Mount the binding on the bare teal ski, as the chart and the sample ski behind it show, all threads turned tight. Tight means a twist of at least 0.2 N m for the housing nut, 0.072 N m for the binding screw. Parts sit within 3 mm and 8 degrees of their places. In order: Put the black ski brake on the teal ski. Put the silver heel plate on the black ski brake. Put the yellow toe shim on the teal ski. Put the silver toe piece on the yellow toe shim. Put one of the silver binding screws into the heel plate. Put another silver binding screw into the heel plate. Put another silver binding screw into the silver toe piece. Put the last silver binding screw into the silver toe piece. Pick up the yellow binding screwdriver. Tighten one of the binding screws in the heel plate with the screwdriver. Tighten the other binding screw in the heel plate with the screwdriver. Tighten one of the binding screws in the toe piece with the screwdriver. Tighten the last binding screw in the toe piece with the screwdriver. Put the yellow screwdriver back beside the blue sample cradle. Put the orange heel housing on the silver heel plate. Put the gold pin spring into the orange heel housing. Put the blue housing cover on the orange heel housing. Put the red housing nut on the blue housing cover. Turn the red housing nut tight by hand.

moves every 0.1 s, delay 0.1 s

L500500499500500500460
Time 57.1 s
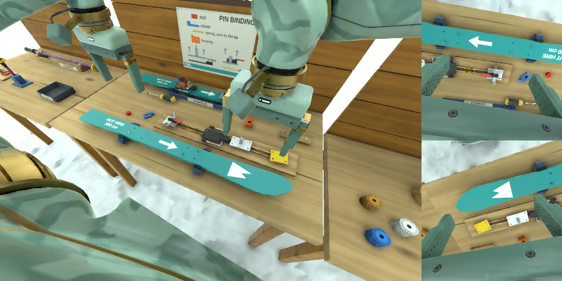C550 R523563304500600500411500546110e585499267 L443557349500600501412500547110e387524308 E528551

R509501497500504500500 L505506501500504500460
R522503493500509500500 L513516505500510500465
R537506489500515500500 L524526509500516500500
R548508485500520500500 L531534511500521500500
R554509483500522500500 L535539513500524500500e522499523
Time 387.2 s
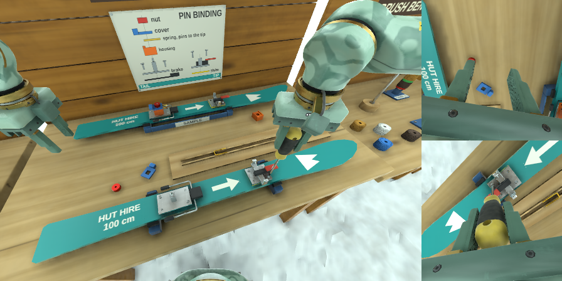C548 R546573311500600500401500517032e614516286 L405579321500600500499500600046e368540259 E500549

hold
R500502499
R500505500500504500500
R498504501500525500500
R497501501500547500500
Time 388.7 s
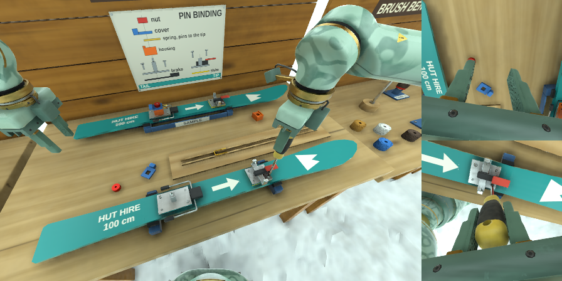C548 R545574315500600500583500556032e613526290 L405579320500600500499500600046e368540259 E500549

R504500500500559499500
R504500499500559500500
R503500498500559500500
R502500497500558499500
R502500497499558499500
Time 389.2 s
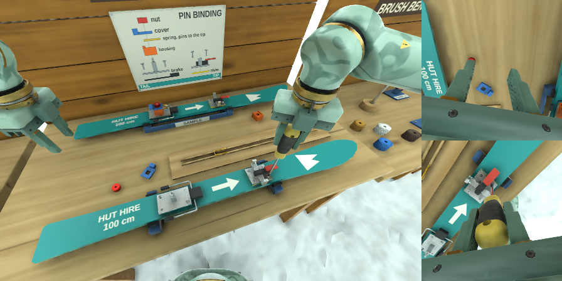C548 R547574315500600500586500450032e614532289 L405579321500600500499500600046e368540259 E500549

R502501497499559500500
R501501496500559500500
R500500495500559500500
R499501495500558501500e498518501
R499500496500554501500e496518502
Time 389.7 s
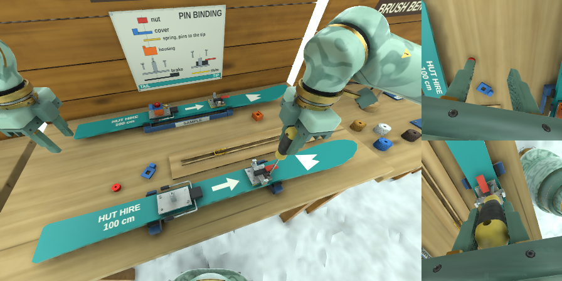C548 R548574313501600501492501400032e613539290 L405579321500600500499500600046e368540259 E500549

R499497498499534501500e498509501
R499493499499507502500
R499494501500477501500
R501497502500453500500
R501499503500443500500
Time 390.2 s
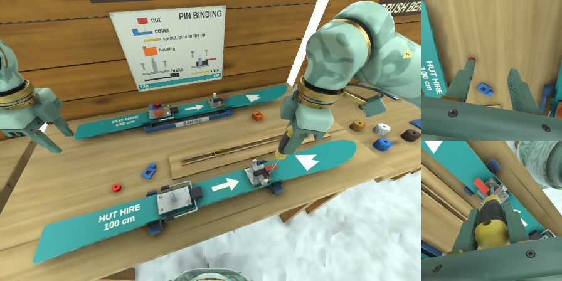C548 R548573313500600499510499401032e613538290 L405579321500600500499500600046e368540259 E500549

R500499503500442501500
R499499503500442501500
R498499502500442501500
R498499502500441501500
R498499501501442500500
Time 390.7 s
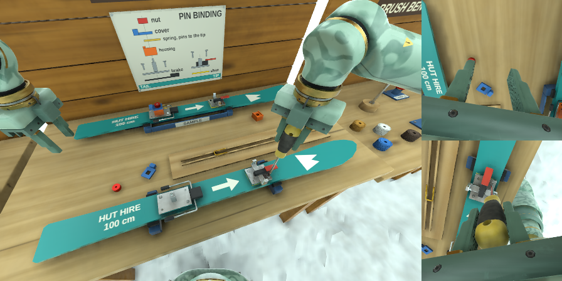C548 R547573315500600499590500455032e614531290 L405579321500600500499500600046e368541259 E500549

R497499500501442500500
R497499500500442501500
R497499499499441501500
R497499498500441500500
R497499498500442501500
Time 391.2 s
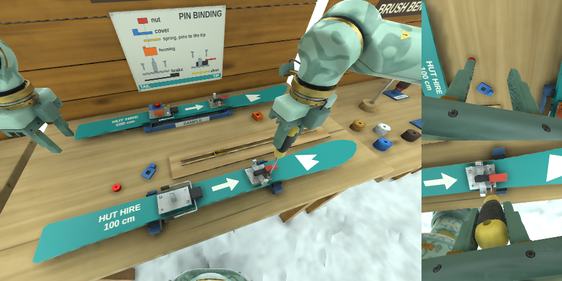C548 R545573315501600500579500561032e612525290 L405579321500600500499500600046e368540259 E500549

R498499497500442501500
R499499497500442501500
R499499496500441500500
R500499496500441500500
R501499496500442500500
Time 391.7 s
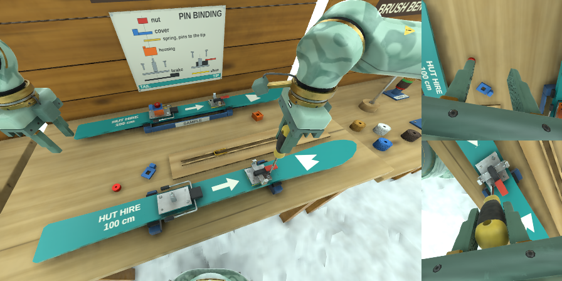C548 R545573313500600500469500595032e613520288 L405579321500600500499500600046e368540259 E500549

R501499496500442501500
R502500497500441501500
R503500497500441500500
R503501498500446500500
R502500498500467500500
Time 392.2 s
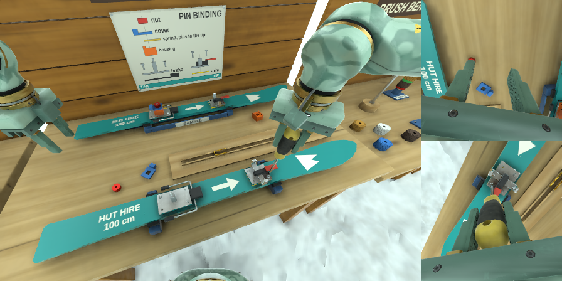C548 R546573312500600500402499521032e614517286 L405579321500600500499500600046e368540259 E500549

R501500499500489500500
R500499500500498500500
hold
hold
R500502499
R500505499500504500500
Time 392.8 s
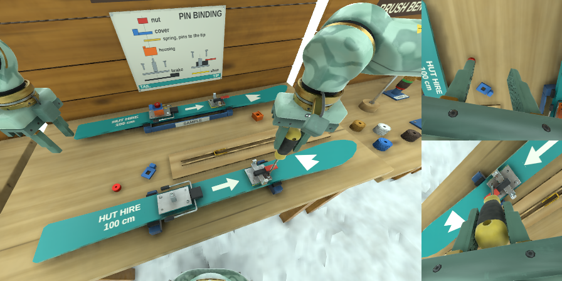C548 R546573312500600500401500517032e614517286 L405579321500600500499500600046e368540259 E500549

R499504500500525499500
R497501501500547499500
R497500502500556500500
R498500502500558500500
R498500503501559500500
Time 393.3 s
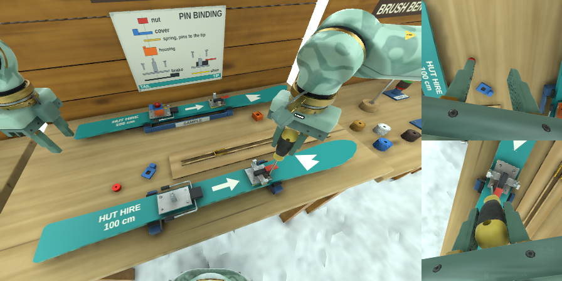C548 R545575313501600500445500583032e613520288 L405579321500600500499500600046e368541259 E500549

R499500503501559500500
R500500503500558500500
R501500503500558500500
R502500503501558500500
R502500502500559500500
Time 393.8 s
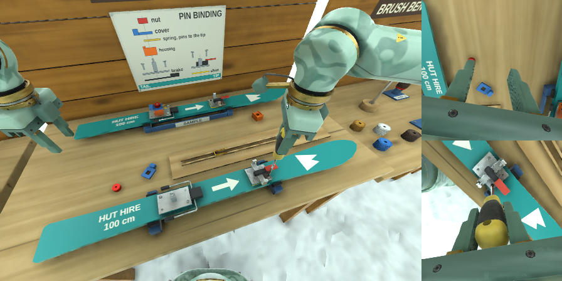C548 R545575314500600500541500591032e613525289 L405579321500600500499500600046e368540259 E500549

R503500502500559499500
R503500501500558499500
R503500500500559500500
R503500499500559500500
R503500498500558500500
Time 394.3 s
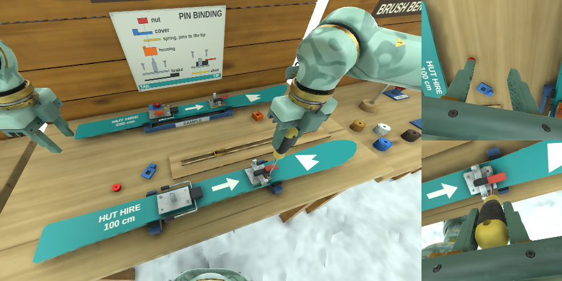C548 R546575315500600500600500491032e613530290 L405579321500600500499500600046e368540259 E500549

R503500498500558500500
R502500497500559500500
R501500496500559500500
R501500496500558500500
R500500496499558501500
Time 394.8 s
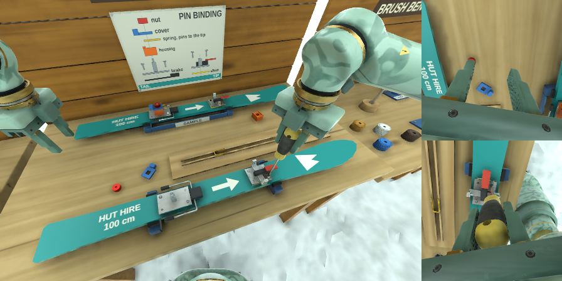C548 R548575314501600501536500407032e614536290 L405579321500600500499500600046e368541259 E500549

R499501496499559501500
R498500496500554501500
R498496497500533501500
R499493499499507501500
R500494501499477501500
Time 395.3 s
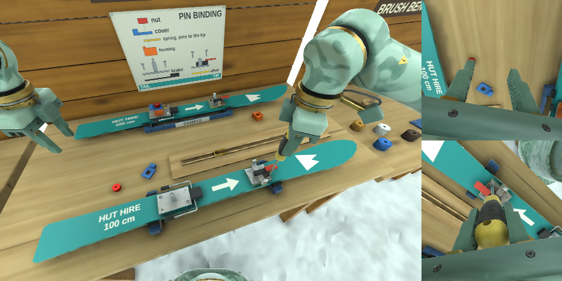C548 R547573313500600500465500406032e613540290 L405579321500600500499500600046e368540259 E500549

R501498503500453501500
R501499503500443501500
R500499503501442500500
R499499503501442500500
R498499502500442501500
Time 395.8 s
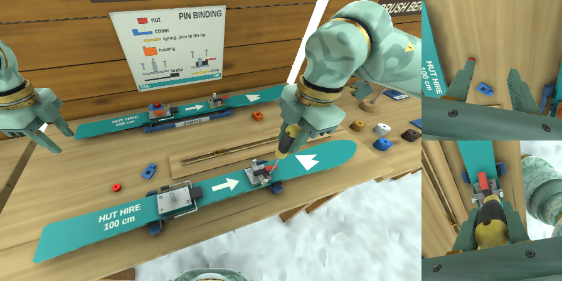C548 R547573314500600500552500415032e614533290 L405579321500600500499500600046e368540259 E500549

R498499502500441501500
R498499501500441500500
R497499500500442500500
R496499500500442501500
R497499499500441501500
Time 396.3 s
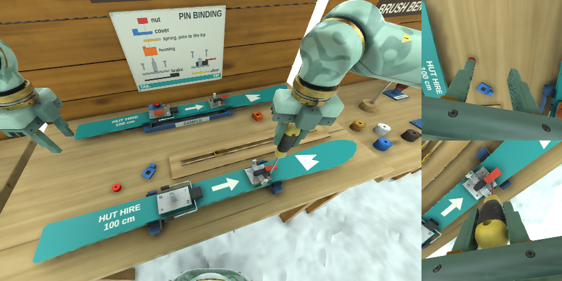C548 R546573315500600500600500510032e613527290 L405579321500600500499500600046e368541259 E500549

R497499498500442501500
R497499497500442501500
R498499497500441500500
R499499497500441500500
R499499496500442501500
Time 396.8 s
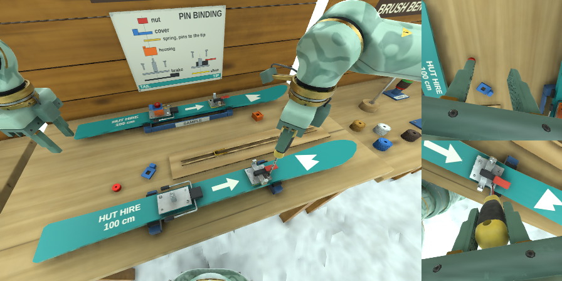C548 R545573314501600500524500597032e612521289 L405579321500600500499500600046e368540259 E500549

R500499496500442501500
R501500496500441500500
R502499496500441500500
R502499497500442500500
R503500497500442500500
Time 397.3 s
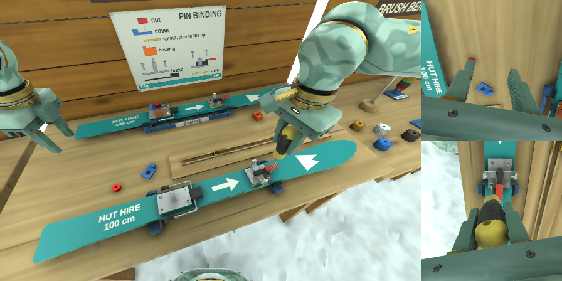C548 R545573312500600500423500564032e613518287 L405579321500600500499500600046e368540259 E500549

R503501498500445500500
R502500498499466500500
hold
hold
hold
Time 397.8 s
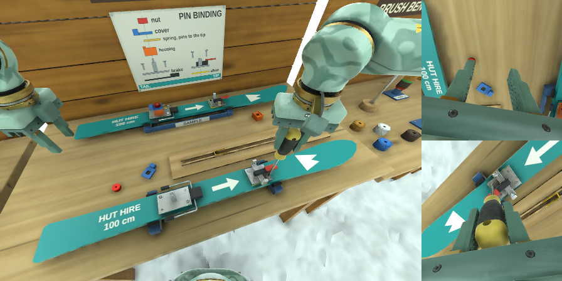C548 R546573312500600500401500517032e614516286 L405579321500600500499500600046e368541259 E500549

R500503500
R500506500501503500500
R499504500501524500500
R497501501500547500500
R497501502500557500500
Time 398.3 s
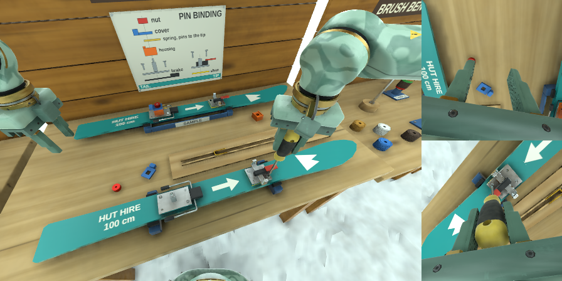C548 R545575312500600500414500551032e613518287 L405579321500600500499500600046e368541259 E500549

R498501502500558500500
R499501503501558500500
R500501503501559500500
R500501504500559500500
R501501504500559500500
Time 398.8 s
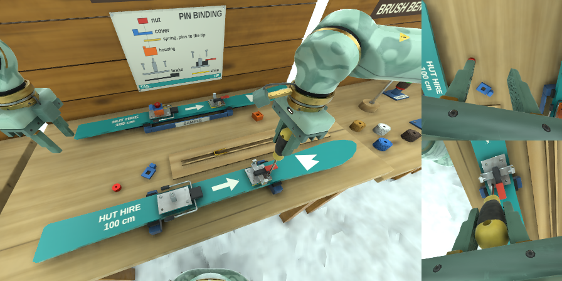C548 R544575314500600500508500600032e612522289 L405579321500600500499500600046e368541259 E500549

R502501503501559500500
R502501502501559500500
R503501502500559500500
R503501501500558500500
R504501500500558500500
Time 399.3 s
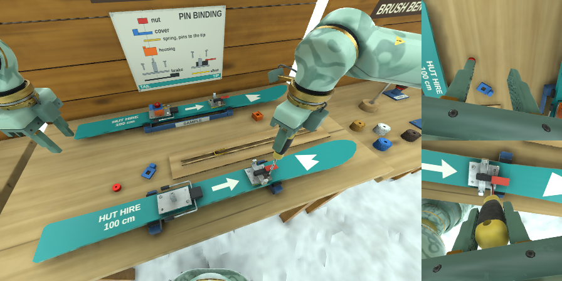C548 R545575315500600500589500546032e613528290 L405579321500600500499500600046e368540259 E500549

R504501499500559500500
R503501499500559500500
R503501498500558499500
R502501497500559500500
R502501496500559500500
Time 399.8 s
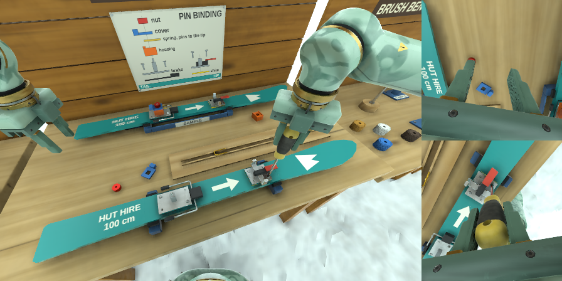C548 R547575315500600500573500431032e614533289 L405579321500600500499500600046e368541259 E500549

R501501496500558500500
R500501496499558501500e499518501
R500501496499559501500e497519502
R499501496500559501500
R498501496500559501500
